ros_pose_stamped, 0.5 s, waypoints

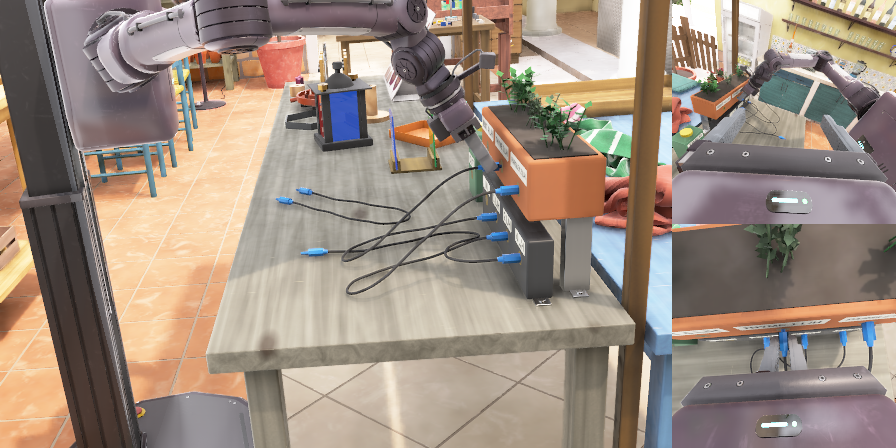R 622 -366 963, 50 -11 -86, -20 -98 0, 13. L 446 79 1236, -6 -98 -19, -98 2 18, 110. Base. Camera 154 -1510 1342, 17 92 -36, 98 -21 -8
right_pose: {position: {x: 0.6218, y: -0.3657, z: 0.9635}, orientation: {x: 0.959, y: -0.098, z: 0.264, w: 0.029}}
right_gripper: {position: 0.0129}
left_pose: {position: {x: 0.4460, y: 0.0794, z: 1.2364}, orientation: {x: 0.580, y: -0.510, z: 0.391, w: 0.500}}
left_gripper: {position: 0.1100}
base: {forward: 0.0000, left: 0.0000, turn_left: 0.000}

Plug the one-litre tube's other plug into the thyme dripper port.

right_pose: {position: {x: 0.6402, y: -0.3688, z: 0.9667}, orientation: {x: 0.955, y: -0.100, z: 0.277, w: 0.028}}
right_gripper: {position: 0.0000}
left_pose: {position: {x: 0.4486, y: 0.0792, z: 1.2354}, orientation: {x: 0.581, y: -0.509, z: 0.390, w: 0.501}}
